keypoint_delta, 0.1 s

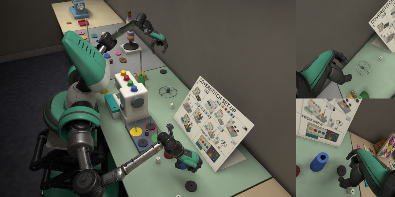R 174 912 629, 0 100 0, 100 0 -3, 43, tips 15 7 119, 15 86 120, 7 44 74, -10 40 66, -21 39 60. L 60 691 1292, -1 100 0, -99 -1 -15, 39, tips 15 -20 125, 24 -73 126, 6 -74 126, -10 -40 66, -21 -39 60. Base. Camera 1008, 0 63 77, 100 0 0

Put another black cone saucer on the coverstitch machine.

R510522479502501506500501491t500500500i500500500m500500500r500500500l500500500 L500500500t500500500i500500500m500500500l500500500 B500500500
